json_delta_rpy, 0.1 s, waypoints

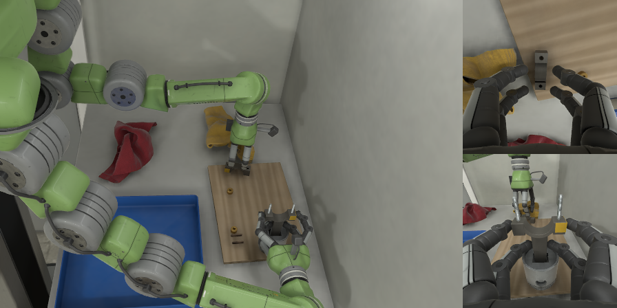R 582 -128 123, 6 99 -10, 100 -6 0, 72, tips 18 -45 147, 18 43 147, -18 19 147, -18 -20 147. L 535 139 64, 0 0 -100, -28 -96 0, 34, tips 18 25 147, 18 -25 147, -18 -25 147, -18 25 147. Base. Camera 275 -760 1011, 18 69 -71, 98 -15 10

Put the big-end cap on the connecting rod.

{"right": {"position": {"x": -0.3, "y": 0.0, "z": 0.4}, "rotation": {"roll": 0.1, "pitch": -0.8, "yaw": 0.0}, "grip": 0.42, "thumb": {"thumb_x": 0.0, "thumb_y": 13.0, "thumb_z": -1.0}, "index": {"index_x": 0.0, "index_y": -17.5, "index_z": -2.0}, "middle": {"middle_x": 0.0, "middle_y": -15.0, "middle_z": -5.9}, "ring": {"ring_x": 0.0, "ring_y": 17.5, "ring_z": -7.0}}, "left": {"position": {"x": 0.3, "y": -0.2, "z": -2.7}, "rotation": {"roll": -0.2, "pitch": 0.1, "yaw": -0.8}, "grip": 0.28, "index": {"index_x": 0.0, "index_y": -0.6, "index_z": 0.7}, "middle": {"middle_x": 0.0, "middle_y": -0.1, "middle_z": 0.6}, "ring": {"ring_x": 0.0, "ring_y": -0.1, "ring_z": 0.1}}, "base": {"forward": 0.0, "left": 0.1, "turn_left": 0.0}}
